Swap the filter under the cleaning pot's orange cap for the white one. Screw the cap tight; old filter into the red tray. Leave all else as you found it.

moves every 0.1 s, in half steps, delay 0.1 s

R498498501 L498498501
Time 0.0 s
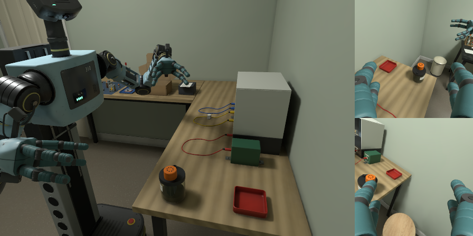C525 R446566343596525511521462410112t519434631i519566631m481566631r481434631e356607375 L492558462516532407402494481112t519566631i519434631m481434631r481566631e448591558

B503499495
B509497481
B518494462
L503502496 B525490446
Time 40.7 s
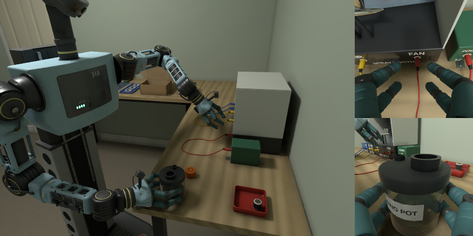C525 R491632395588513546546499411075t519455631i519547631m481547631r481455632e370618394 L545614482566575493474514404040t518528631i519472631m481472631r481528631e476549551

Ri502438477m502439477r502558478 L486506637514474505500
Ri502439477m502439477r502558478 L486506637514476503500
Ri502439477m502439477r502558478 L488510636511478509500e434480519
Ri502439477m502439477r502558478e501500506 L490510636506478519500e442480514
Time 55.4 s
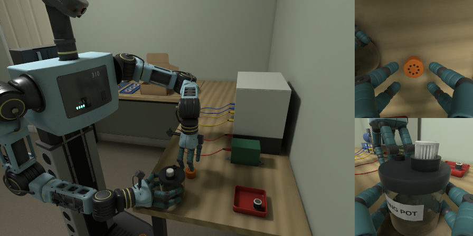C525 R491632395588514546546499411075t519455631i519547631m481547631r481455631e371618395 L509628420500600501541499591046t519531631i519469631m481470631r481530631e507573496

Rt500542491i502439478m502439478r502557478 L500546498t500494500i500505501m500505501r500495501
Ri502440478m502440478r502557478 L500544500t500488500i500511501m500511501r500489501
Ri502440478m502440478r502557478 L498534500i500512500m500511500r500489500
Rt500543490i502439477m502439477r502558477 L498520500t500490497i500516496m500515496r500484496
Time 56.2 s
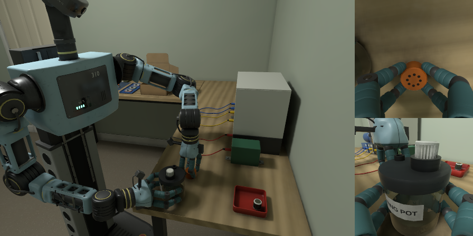C525 R491632395588513546546499411075t519455631i519547631m481547631r481455631e371618395 L509636419500600500541500591020t519518630i519482630m481482630r481518630e505576496

Ri502440478m502440478r502557478 Lt500483493i500526488m500526488r500474488
Rt500543490i502439477m502439477r502558477 Lt499486494i500523490m500523490r500478490
Ri502439477m502439477r502558477 L498498500t499490496i500518493m500518493r500482493
Ri502439477m502439477r502557477 L498490500t499491497i500516494m500516494r500484494
Rt500542491i502439478m502439478r502557478 L498476500t499492497i500515494m500515494r500486494
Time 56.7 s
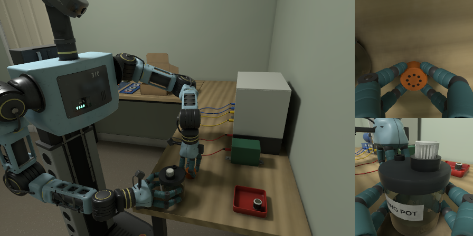C525 R491632395588514546546499411075t519455631i519547631m481547631r481455631e371618395 L509636419500600500541500591018t519517630i519482630m481483630r481517630e505576496

Ri502440478m502440478r502557478 L496452496i500514495r500486495
Ri502440478m502440478r502557478 L493428491m500514495
Rt500543490i502439477m502439477r502558477 L486406478500502500500
Ri502439477m502439477r502558477 L475394465500504500500e514458459
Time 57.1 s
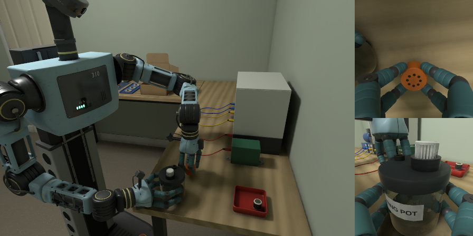C525 R491632395588514546546499411075t519455631i519547631m481547631r481455631e371618395 L508628419500600499541500591019t519517630i519482630m481483630r481518630e507573495

Ri502439477m502439477r502557477 L465394446500508500500
Rt500542491i502439478m502439478r502557478 L455402431500510500500
Ri502440478m502440478r502557478 L446420416502512500500
Ri502440478m502440478r502557478 L441436408502512500500
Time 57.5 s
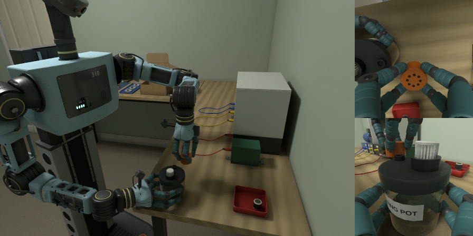C525 R491632395588514546546499411075t519455631i519547631m481547631r481455631e371618395 L502610409500600499545500589019t519517630i519482630m481482630r481518630e508566482

Rt500543490i502439477m502439477r502558477 L441458410500512500500
Ri502439477m502439477r502558477 L446476420498510500500
Ri502439477m502439477r502558477 L460494442498508500500
Ri502439477m502439477r502557477 L476506463
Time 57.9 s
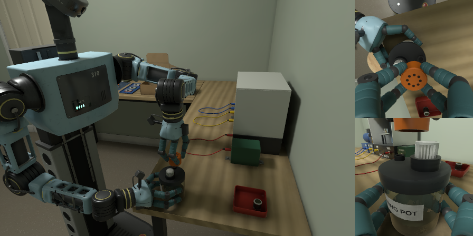C525 R491632395588513546546499411075t519455631i519547631m481547631r481455631e371618395 L494603396500600500550500586019t519517630i519482630m481482630r481518630e506564470

Rt500542491i502439478m502440478r502557478 L488508483
Ri502440478m502440478r502557478
Ri502440478m502440478r502557478
Ri502439477m502439477r502557477
